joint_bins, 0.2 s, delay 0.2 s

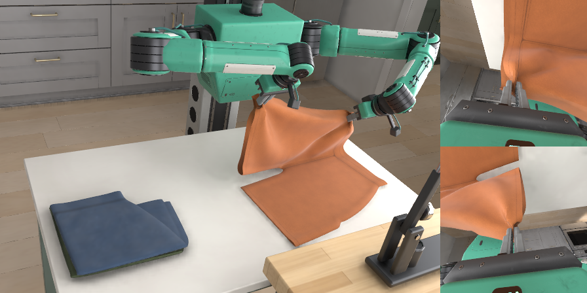R joints 112 37 -96 110 -39 101 -106, 395 -131 277, -57 -2 -82, 4 -100 0, 4. L joints 102 51 -106 110 134 -104 62, 399 244 169, -71 -3 -70, 4 -100 1, 10. Torso joints 562. Base. Camera 1428 -873 885, -73 44 -53, 45 89 12

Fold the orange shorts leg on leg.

126 128 125 129 124 124 126 12 126 126 127 124 127 128 126 12 128 128 128 128
